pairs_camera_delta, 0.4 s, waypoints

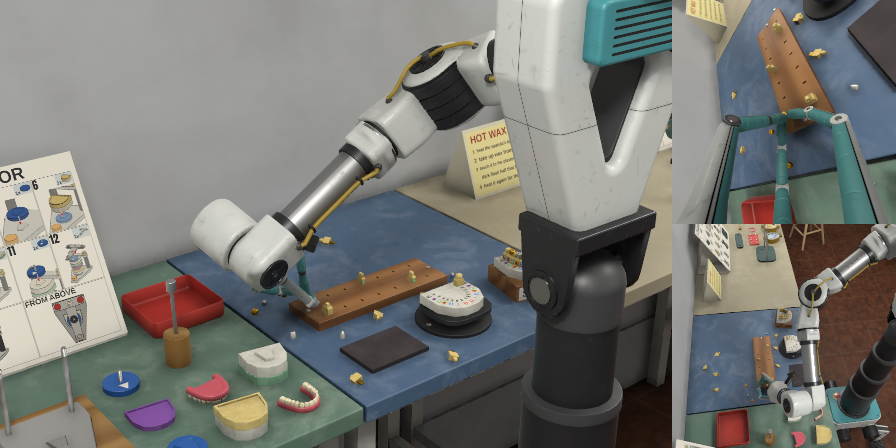R -51 108 1749, 35 33 88, -30 93 -23, 1, tips 0 -1 197, 10 6 199, -8 0 197. Base. Camera 869, -1 -91 -42

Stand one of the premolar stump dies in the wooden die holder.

position x=+6 y=-12 z=+2 rotation rx=-12.2 ry=-2.5 rz=+6.8 grip=-1 thumb thumb_x=+0 thumb_y=-2 thumb_z=+1 index index_x=-3 index_y=-1 index_z=-1 middle middle_x=+2 middle_y=+4 middle_z=+0
